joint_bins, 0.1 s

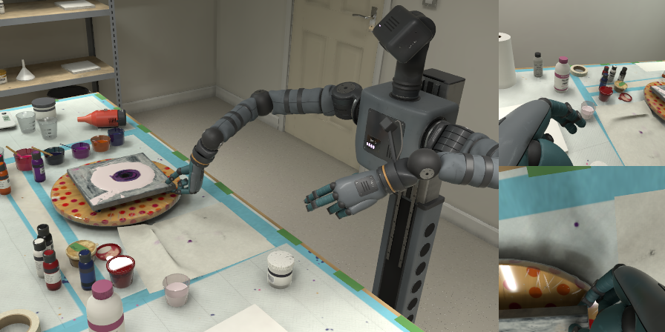R joints 69 60 -77 85 52 -77 -102, 524 -431 71, 60 -68 -42, -28 32 -91, 4, tips 15 35 124, 15 64 125, 7 45 63, -10 42 56, -22 41 51. L joints 128 72 -116 114 115 -39 45, 449 131 282, -6 -71 -71, -100 9 0, 76, tips 15 -1 125, 23 -92 126, 6 -92 126, -10 -40 66, -22 -39 60. Torso joints 692. Camera 1196 814 873, -54 -70 -46, -80 60 4

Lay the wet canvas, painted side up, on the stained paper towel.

127 130 128 136 127 125 134 0 128 128 128 128 128 128 128 128 128 128 128 128 128 128 128 128 128 128 128 128 128 128 203 128 128 128 128 128 128 128 128 128 128 128 128 128 128 128 128
